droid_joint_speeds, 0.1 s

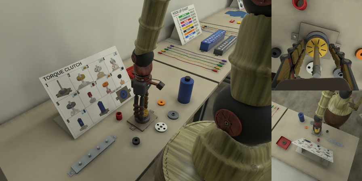R joints 20 5 46 109 0 20 -36, 414 -136 67, 0 0 -100, 29 -96 0, 64. Torso joints 258. Base. Camera 31 339 638, 53 -60 -60, -76 -65 -2

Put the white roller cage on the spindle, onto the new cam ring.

[0.02, -0.15, -0.07, 0.09, 0.00, 0.13, -0.03, 0.51, 0.000, 0.000, 0.000, 0.00]
